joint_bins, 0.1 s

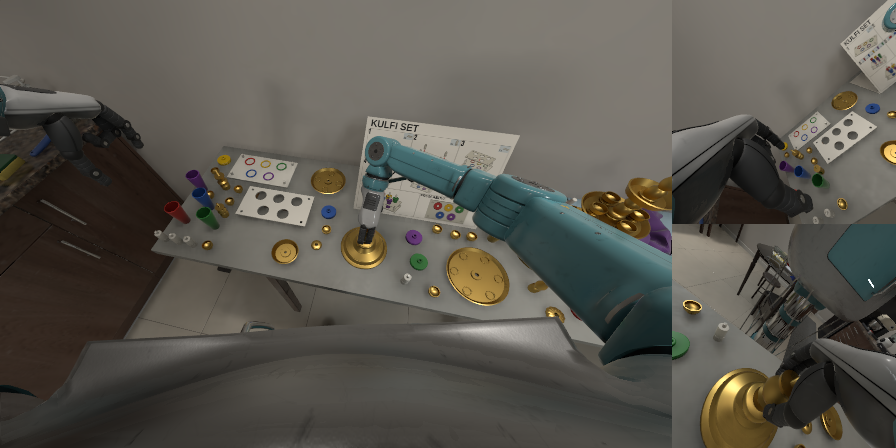R joints 60 16 -75 60 94 -95 -117, 408 -108 107, 1 0 -100, -92 39 -1, 39, tips 15 19 124, 24 72 125, 7 73 125. L joints 32 61 1 125 68 -97 23, 410 351 395, 0 0 -100, -98 20 0, 50, tips 15 -2 125, 15 -91 126, 6 -43 74. Torso joints 441. Base. Head -3 59. Camera 99 -3 663, 52 -3 -85, -5 -100 0

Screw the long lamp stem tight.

119 141 137 147 127 148 164 64 128 128 128 128 128 128 128 128 128 128 128 128 128 128 128 128 133 128 128 128 128 128 128 128 128 128 128 128 128 128 128 128
